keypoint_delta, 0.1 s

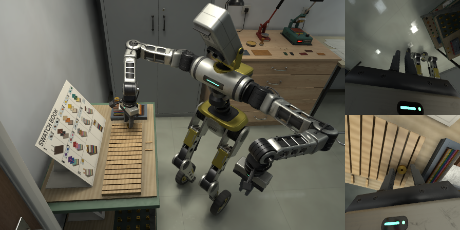R -189 854 921, -9 99 -4, -60 -2 80, 42. L 294 737 468, 0 100 0, -72 0 70, 14. Base. Camera 915, 3 65 76, 100 -5 0

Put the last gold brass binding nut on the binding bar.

R491499496525500511519504505 L500500500 B500500500
